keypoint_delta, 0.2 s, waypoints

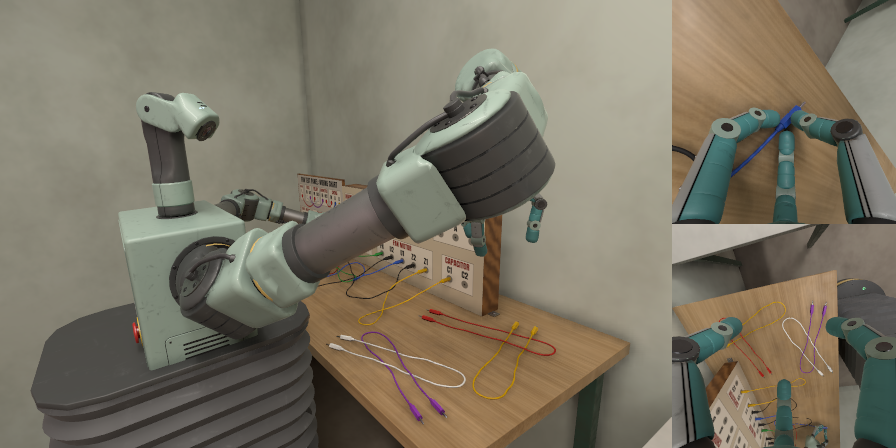R 245 180 582, 6 100 -2, -98 7 18, 96, tips 0 -56 147, 48 28 146, -48 28 146. L -212 494 1235, -61 77 -16, -75 -63 -19, 16, tips 0 17 147, 14 -5 146, -15 -5 146. Base. Camera 1330, -1 24 97, 100 6 0

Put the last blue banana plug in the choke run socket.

R500500500505500499496501500t500499500i500500500m500501500 L499507499496497500503503501t500500500i501496502m499496501 B500500500
